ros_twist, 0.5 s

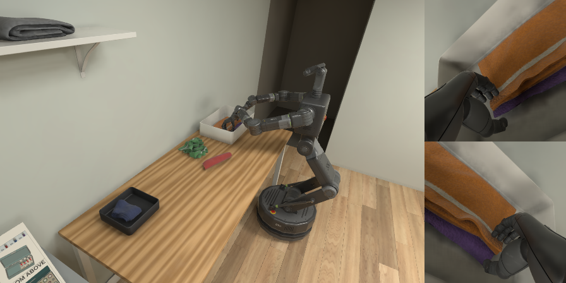R 608 -146 71, -10 0 -100, 100 0 -10, 45, tips 15 17 124, 21 77 126, 4 77 125, -13 77 122, -28 80 109. L 607 103 71, -10 0 -99, -99 0 10, 45, tips 15 -17 124, 21 -77 126, 4 -77 125, -13 -77 122, -28 -79 109. Base. Camera -156 1855 1052, 40 -77 -50, -87 -49 5

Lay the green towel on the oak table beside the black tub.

right_twist: {linear: {x: -0.013, y: 0.009, z: 0.095}, angular: {x: 0.00, y: -0.02, z: 0.00}}
right_gripper: {position: 0.042}
right_thumb: {thumb_x: 0.000, thumb_y: 0.006, thumb_z: 0.000}
right_index: {index_x: 0.000, index_y: -0.003, index_z: 0.000}
right_middle: {middle_x: 0.000, middle_y: -0.004, middle_z: 0.000}
right_ring: {ring_x: 0.000, ring_y: -0.009, ring_z: 0.000}
right_little: {little_x: 0.000, little_y: -0.008, little_z: 0.000}
left_twist: {linear: {x: -0.013, y: 0.012, z: 0.096}, angular: {x: 0.00, y: -0.02, z: 0.00}}
left_gripper: {position: 0.043}
left_thumb: {thumb_x: 0.000, thumb_y: -0.002, thumb_z: 0.000}
left_index: {index_x: 0.000, index_y: 0.000, index_z: 0.000}
left_middle: {middle_x: 0.000, middle_y: 0.002, middle_z: 0.000}
left_ring: {ring_x: 0.000, ring_y: 0.002, ring_z: 0.000}
left_little: {little_x: 0.000, little_y: 0.000, little_z: 0.000}
cmd_vel: {linear: {x: 0.000, y: 0.000}, angular: {z: 0.000}}
